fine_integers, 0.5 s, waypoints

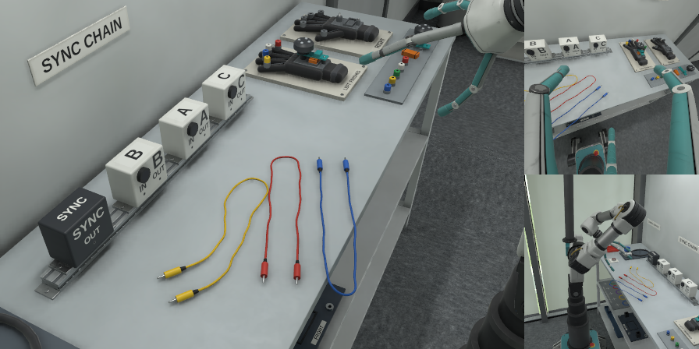R 308 -121 299, 68 -28 -68, -55 -80 -22, 175, tips 0 -96 200, 83 48 200, -83 48 200. Base. Camera 81 679 714, 42 -64 -64, -83 -55 0
30824,-12069,29915,26719,-9778,12513,17490,0,-9617,19958,8320,4796,19962,-8318,4795,19963,0,0,0

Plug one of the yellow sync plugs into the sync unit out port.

30780,-10401,30083,26607,-9643,12543,17490,0,-9617,19958,8319,4795,19963,-8319,4795,19963,-935,9125,-2
